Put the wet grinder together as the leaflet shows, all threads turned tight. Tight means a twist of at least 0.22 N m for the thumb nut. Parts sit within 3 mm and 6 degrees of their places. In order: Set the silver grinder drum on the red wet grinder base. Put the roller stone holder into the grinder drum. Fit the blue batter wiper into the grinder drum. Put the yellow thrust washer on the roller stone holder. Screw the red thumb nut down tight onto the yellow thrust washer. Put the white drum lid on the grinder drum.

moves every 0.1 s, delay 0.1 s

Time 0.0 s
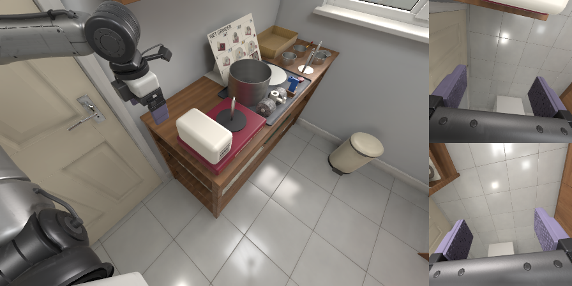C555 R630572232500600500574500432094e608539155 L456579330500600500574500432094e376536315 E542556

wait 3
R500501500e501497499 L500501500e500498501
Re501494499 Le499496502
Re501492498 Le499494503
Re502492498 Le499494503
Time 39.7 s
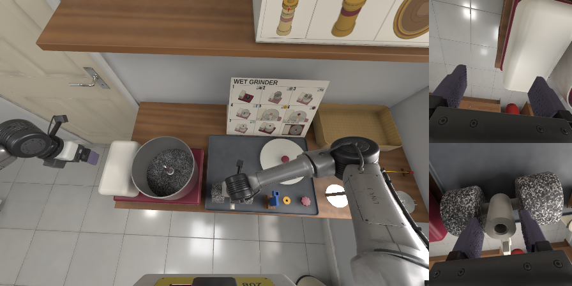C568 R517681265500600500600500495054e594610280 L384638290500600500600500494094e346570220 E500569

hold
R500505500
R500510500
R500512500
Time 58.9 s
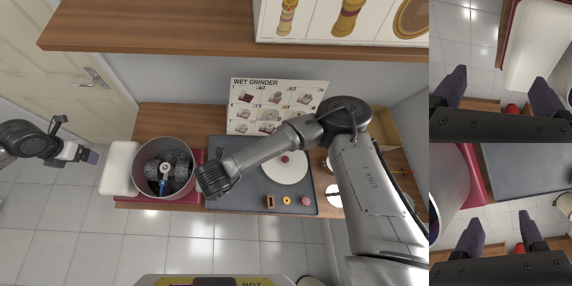C568 R500648266500600500600500494053e572587296 L384638290500600500600500494094e346570220 E500569

R551528494
R551529494
R551529495
R551529494
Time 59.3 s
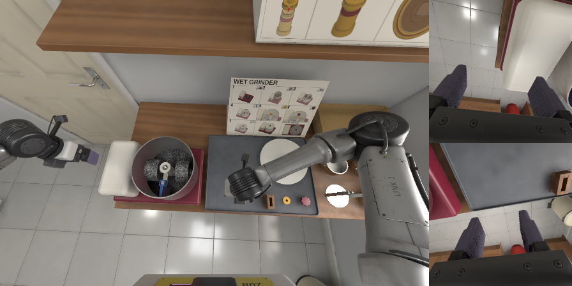C568 R518659264500600500600500494053e594591288 L384638290500600500600500494094e346570220 E500569

R551529495
R551530494
R551529495
R550529495e542502459
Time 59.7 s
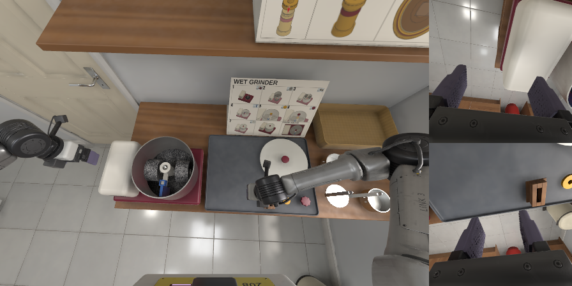C568 R542672261500600500600500494053e614593275 L384638290500600500600500494094e346570220 E500569

R551529495e541503454
R550529494e538505450
R551529494
R549528495e525498460
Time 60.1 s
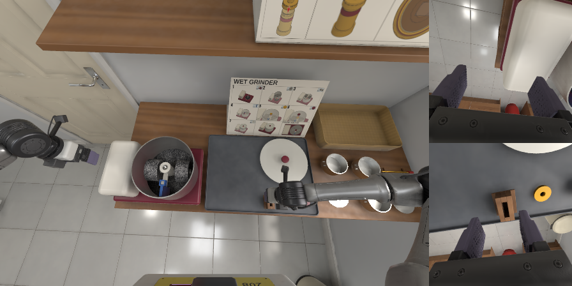C568 R560683259500600500600500494053e630594256 L384638290500600500600500494094e346570220 E500569

R546526496e520498464
R537521496e514498473
R525514497e508497485
R513507500e504497494
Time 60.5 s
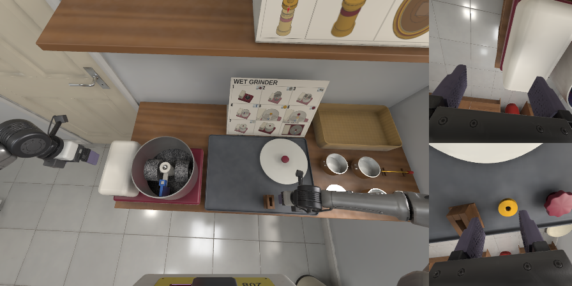C568 R580694256500600500600500494053e639594242 L384638290500600500600500494094e346570221 E500569

R505503500
hold
R500500500
hold
R500502500
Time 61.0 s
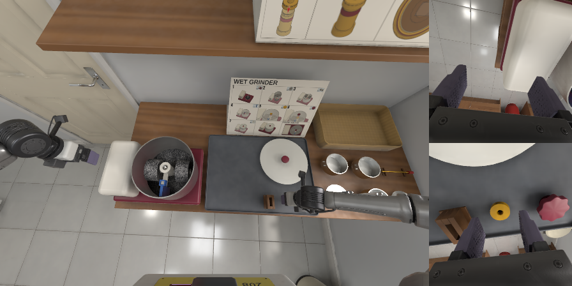C568 R582695256500600500600500494053e640593240 L384638290500600500600500494094e346570220 E500569

R500506500
R499512499
R499517499
R500518499
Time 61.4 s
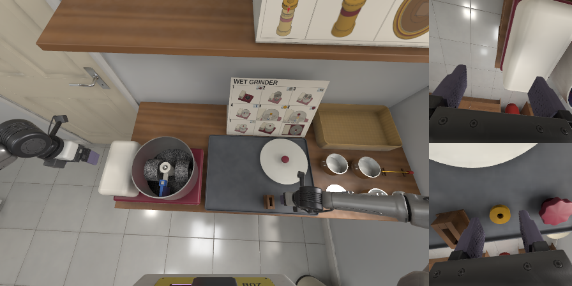C568 R582699256500600500600500494053e639595241 L384638290500600500600500494094e346570220 E500569

R500515500
R500509501
hold
hold
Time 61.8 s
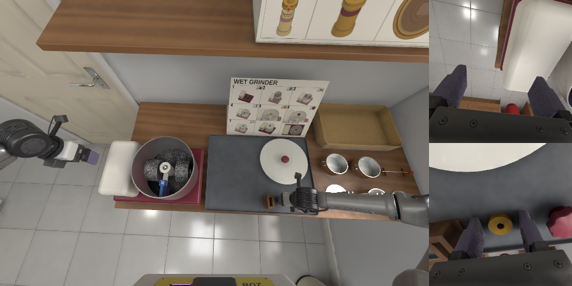C568 R582704256500600500600500494053e637598242 L384638290500600500600500494094e346570220 E500569

R500500499500500500460
R500500499500500500460
R500500500500500500460
R500500500500500500460
R500500500500500500460
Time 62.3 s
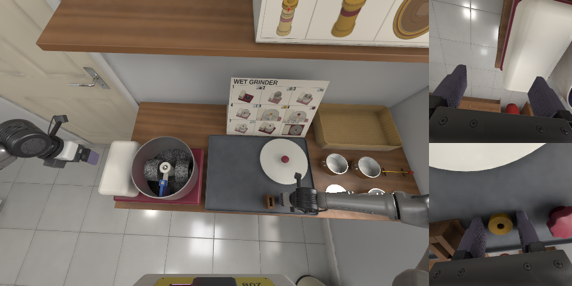C568 R582704256500600500600500494047e637598242 L384638290500600500600500494094e346570220 E500569

R500500500500500500466
hold
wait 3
R500494500
R499486500
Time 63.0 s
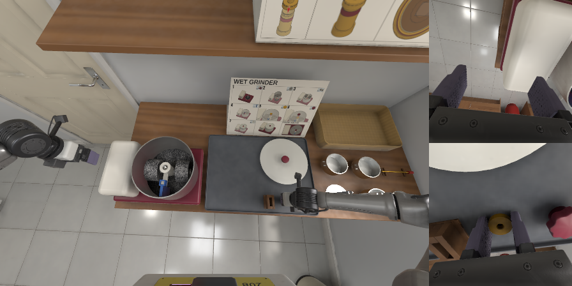C568 R582704256500600500600500494032e637598242 L384638290500600500600500494094e346570220 E500569

R494474501
R486465504
R473462507e499490510
R461465509e491498521
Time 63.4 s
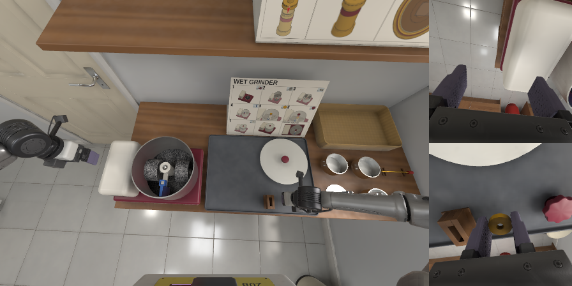C568 R580697256500600500600500494032e639594241 L384638290500600500600500494094e346570220 E500569

R454470510e483505530
R451472510e478508534
R451473511
R451473511
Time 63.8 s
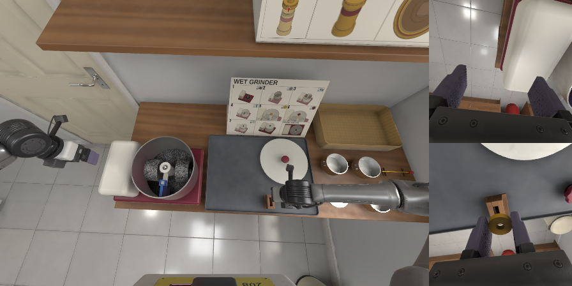C568 R562681261500600500600500494032e633595252 L384638290500600500600500494094e346570220 E500569

R451474511
R451474511
R451474511
R452474510
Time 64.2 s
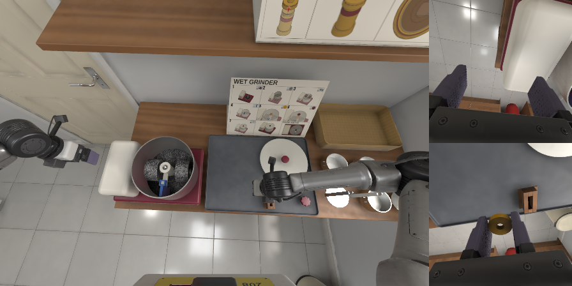C568 R542670265500600500600500494032e620598267 L384638290500600500600500494094e346570220 E500569

R452474510e456497535
R452473511
R451473512
R451473511
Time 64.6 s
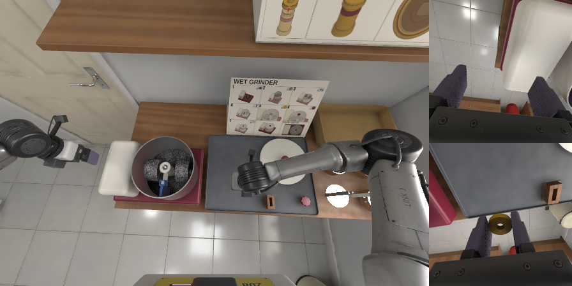C568 R523659270500600500600500494032e602598281 L384638290500600500600500494094e346570220 E500569

R451473511
R452474511
R453477510
R453481510
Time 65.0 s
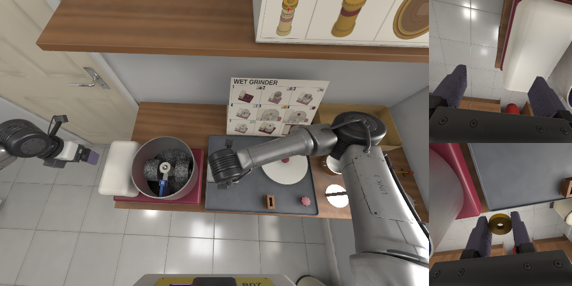C568 R505649274500600500600500494032e582595291 L384638290500600500600500494094e346570220 E500569

R451488511
R448495512
R446500512
R445501512
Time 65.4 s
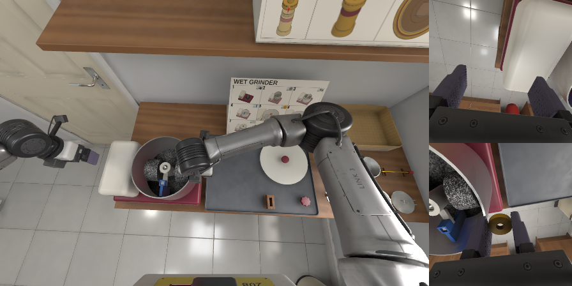C568 R485643279501600500600499494032e562593295 L384638290500600500600500494094e346570220 E500569

R445501512
R447501511
R457507509
R468513507
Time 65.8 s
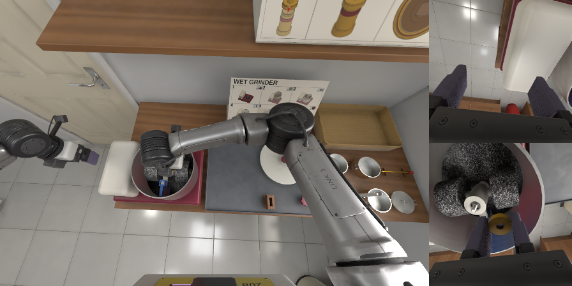C568 R463643284501600499600499494032e541592294 L384638290500600500600500494094e346570220 E500569

R483517505
R493515502
R499510501
hold
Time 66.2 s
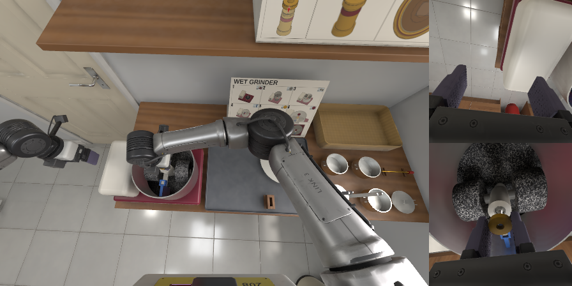C568 R451648286500600500600500494032e532594292 L384638290500600500600500494094e346570220 E500569

hold
hold
R501504500
R500508500
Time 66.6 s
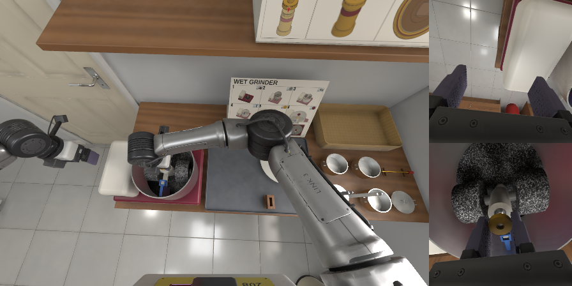C568 R451649286500600500600500494032e532595292 L384638290500600500600500494094e346570220 E500569

R500511500
R500511500
R500511500
R500510500
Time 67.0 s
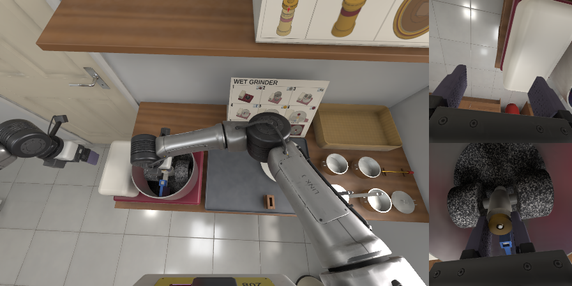C568 R451654286500600500600500494032e532597291 L384638290500600500600500494094e346570220 E500569

R500506500
hold
hold
R500500500500500500516
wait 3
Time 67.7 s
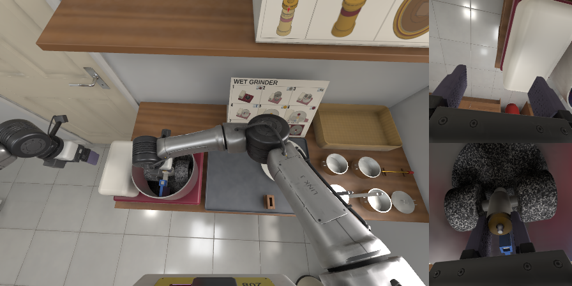C568 R451656286500600500600500494032e532598290 L384638290500600500600500494094e346570220 E500569

hold
hold
R500499500
R501494500
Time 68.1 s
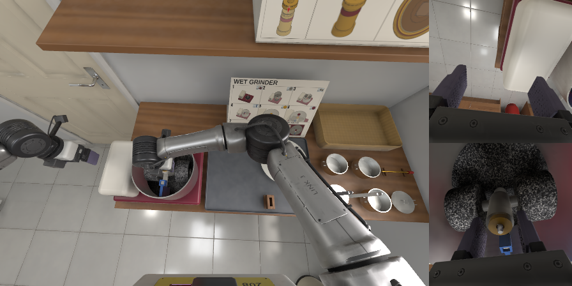C568 R451656286500600500600500494048e532598290 L384638290500600500600500494094e346570220 E500569

R502486500500500500514
R509475499
R519469497
R535475494e534492510
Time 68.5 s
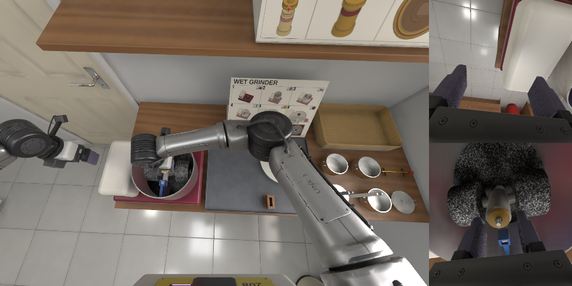C568 R452650286500600500600500494048e534595292 L384638290500600500600500494094e346570220 E500569

R548486491
R557496488
R559499488
R559502488
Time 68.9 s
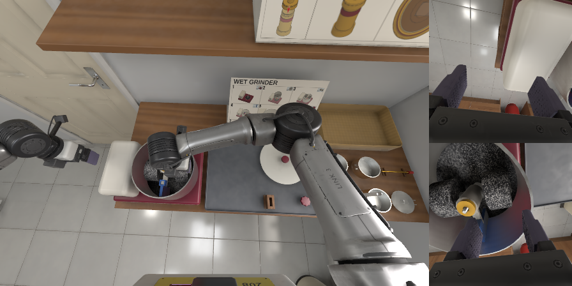C568 R470643282500600500600500494062e551593295 L384638290500600500600500494094e346570220 E500569

R559504488
R558508488
R558512489
R557517489
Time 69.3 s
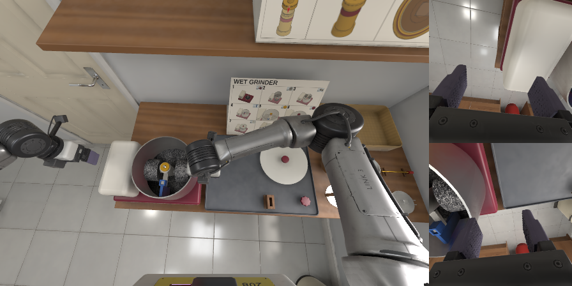C568 R494644277500600500600500494062e574593294 L384638290500600500600500494094e346570220 E500569

R555521489
R554523489
R554525489
R553525490
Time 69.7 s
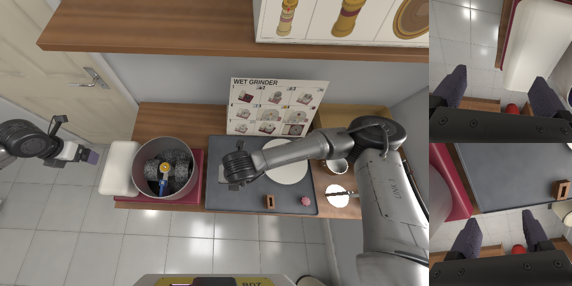C568 R516652273500600500600500494062e597595285 L384638290500600500600500494094e346570220 E500569

R552525490
R553525489
R553525489
R553525490
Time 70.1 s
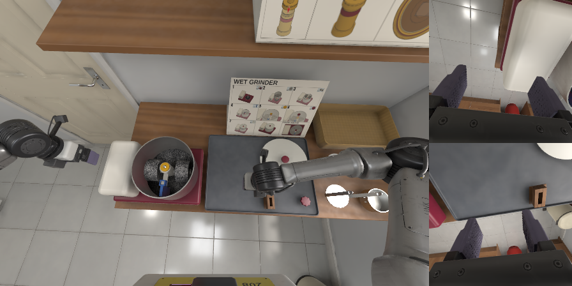C568 R538663268500600500600500494062e617596271 L384638290500600500600500494094e346570220 E500569

R553525490
R553524490
R553524490
R553525489e525486461
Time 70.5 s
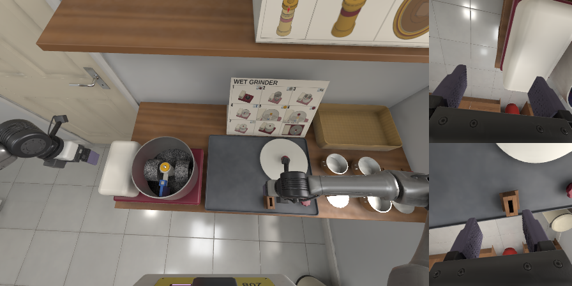C568 R560673264500600500600500494062e633593252 L384638290500600500600500494094e346570220 E500569

R553525489
R553524490
R553524490
R549523491
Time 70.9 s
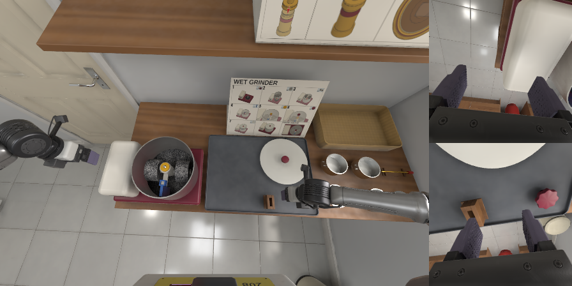C568 R579682260500600500600500494062e643587237 L384638290500600500600500494094e346570220 E500569

R544521491
R533515494
R521509496
R509504498
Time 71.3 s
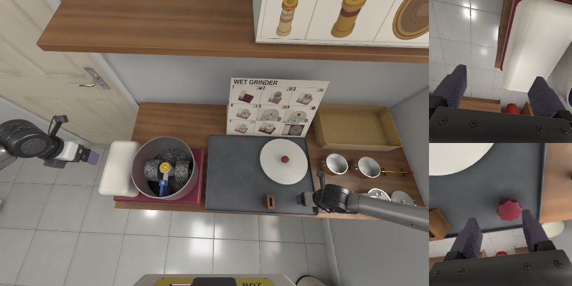C568 R600692256500600500600500494062e646584227 L384638290500600500600500494094e346570221 E500569

R503502499
hold
hold
R499504500
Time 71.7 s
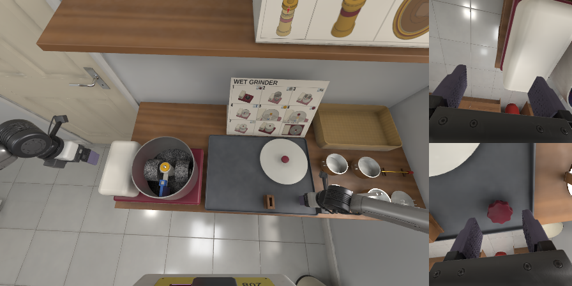C568 R602693255500600500600500494062e646584226 L384638290500600500600500494094e346570220 E500569

R499509500
R500516500
R500521500
R500519499
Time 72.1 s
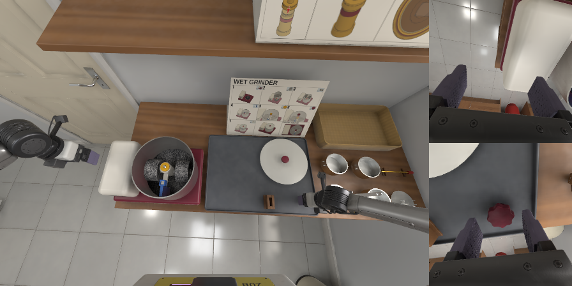C568 R602695255500600500600500494062e645586228 L384638290500600500600500494094e346570221 E500569

R500513500
R501506500e498502506
R500502500
hold
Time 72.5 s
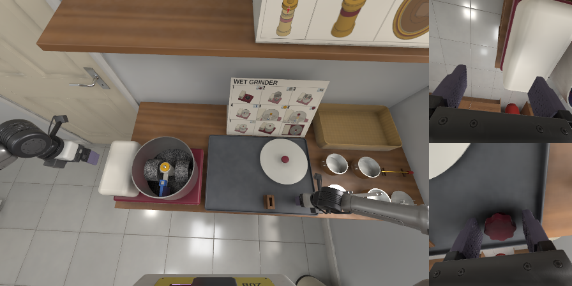C568 R602702255500600500600500494062e644590231 L384638290500600500600500494094e346570221 E500569

R500500500500500500460
R500500500500500500460
R500500500500500500460
R500500500500500500460
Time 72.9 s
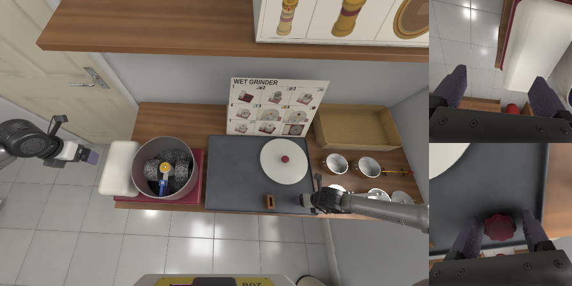C568 R602702255500600500600500494058e644589232 L384638290500600500600500494094e346570220 E500569

R500500500500500500460
R500500500500500500490
R500500500500500500490
R500500500500500500490
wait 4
R499494500
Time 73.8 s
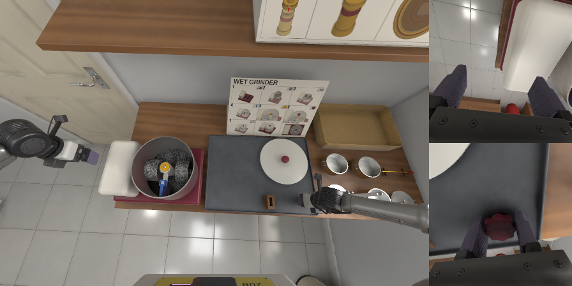C568 R602702255500600500600500494042e644589232 L384638290500600500600500494094e346570220 E500569

R496487501500499500500
R486479503500497500500
R473476506500495500500
R460474508500492500500
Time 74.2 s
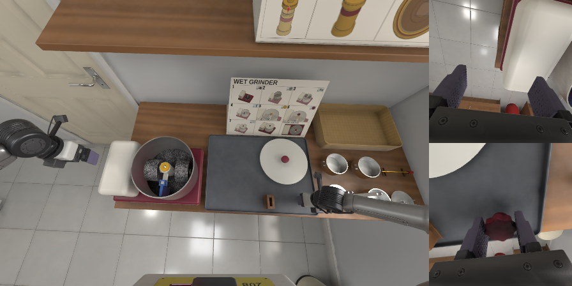C568 R600697255500600500600500496042e644587231 L384638290500600500600500494094e346570220 E500569

R453475510500491500500
R450475510500490500500
R449475510500490500500e484508533
R449475510500490500500e481507537
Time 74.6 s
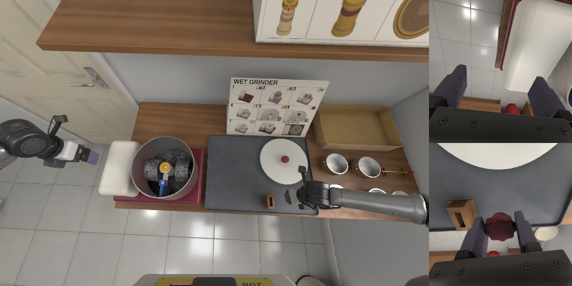C568 R580686260500600500600500510042e642589238 L384638290500600500600500494094e346570220 E500569

R449475510500490500500e477507540
R450475510500490501500
R449475510500490501500
R450475510500490500500
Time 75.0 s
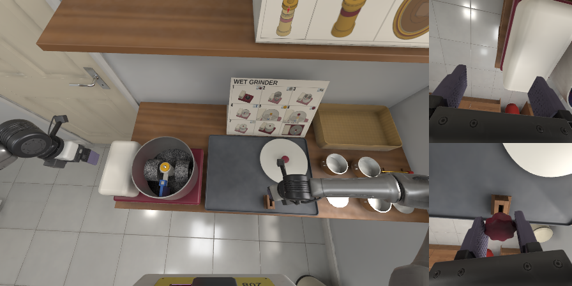C568 R559675264500600500597500524042e633592254 L384638290500600500600500494094e346570221 E500569

R449475510499490500500
R449475510499491500500
R450475510500491500500
R450475510500490500500e454494539
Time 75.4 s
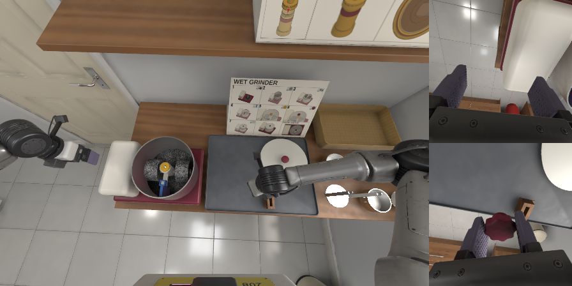C568 R538665268500600499593500537042e618594271 L384638290500600500600500494094e346570220 E500569

R450475510500490500500
R449475511500490500500
R450475510500490501500
R449475510500490501500
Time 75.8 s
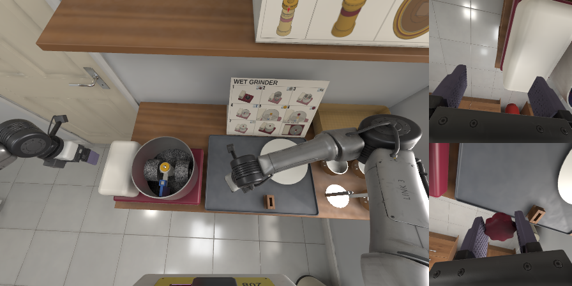C568 R517654273501600500587500550042e598591286 L384638290500600500600500494094e346570220 E500569

R450475510500490500500
R449475510500490500500
R449477510500490500500
R448484510500490500500
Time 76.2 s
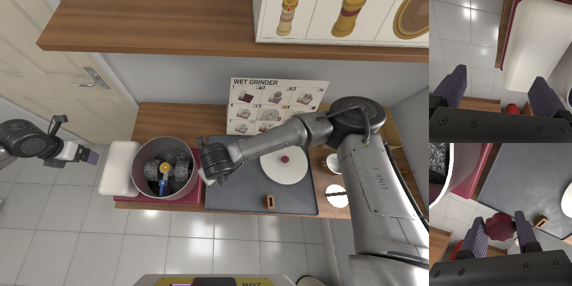C568 R499646276501600500580500560042e578587295 L384638290500600500600500494094e346570220 E500569

R446492511500491501500
R445498511500491501500
R445499511500490501500
R444500511501490500500
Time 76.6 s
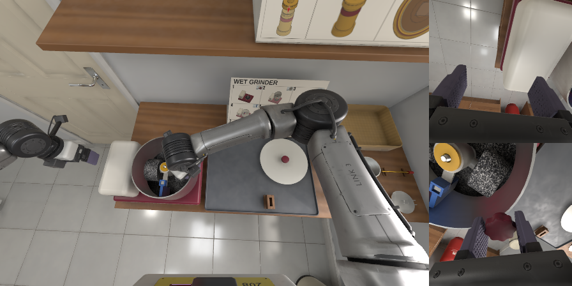C568 R475641281501600499570500572042e557584298 L384638290500600500600500494094e346570220 E500569

R447501511501491500500
R456507509501492500500
R467513507500494501500
R482517504
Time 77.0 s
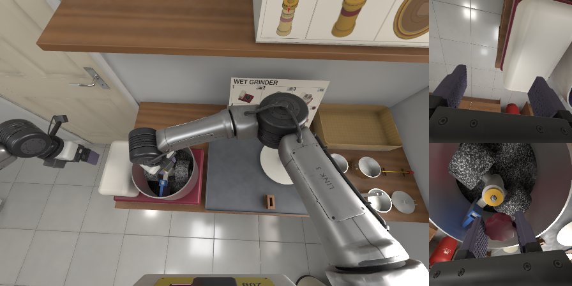C568 R454643285501600500560500580042e536584295 L384638290500600500600500494094e346570220 E500569

R493516502
R499510501
R500504500500499500500
hold
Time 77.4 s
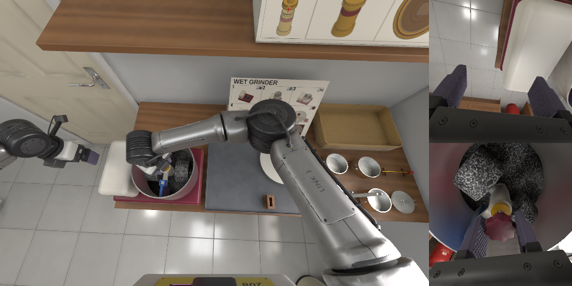C568 R451648286500600500559500581042e531587294 L384638290500600500600500494094e346570220 E500569

R501500500
hold
hold
hold
R501500500
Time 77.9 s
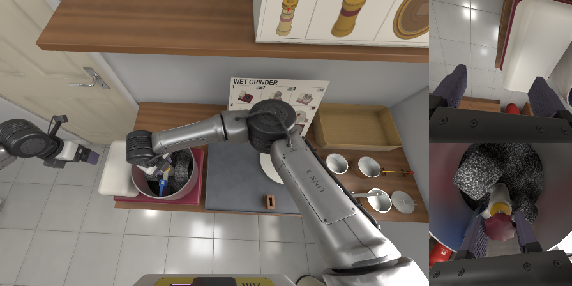C568 R451648286500600499558500581042e531587294 L384638290500600500600500494094e346570220 E500569

hold
hold
hold
R499503500
R499506500
